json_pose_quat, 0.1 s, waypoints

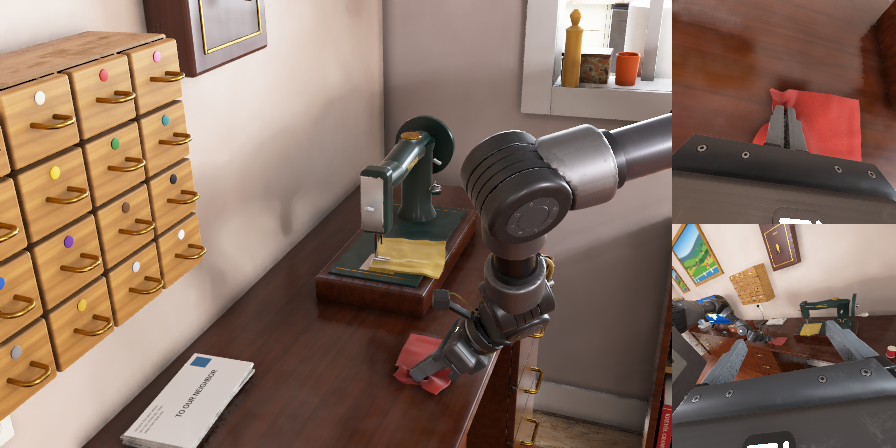R 431 -98 438, 21 98 -7, 97 -22 -7, 110. L 365 623 18, 52 50 -70, 69 -72 0, 3. Camera -546 1105 743, 85 -33 -41, -37 -93 -4
{"right": {"position": [0.431, -0.098, 0.438], "rotation": [0.447, -0.585, -0.438, -0.515], "gripper": 0.110}, "left": {"position": [0.365, 0.623, 0.018], "rotation": [0.145, -0.855, -0.342, -0.362], "gripper": 0.003}}

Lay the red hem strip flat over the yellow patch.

{"right": {"position": [0.431, -0.097, 0.438]}, "left": {"position": [0.370, 0.618, 0.071], "rotation": [0.142, -0.858, -0.340, -0.358], "gripper": 0.000}}
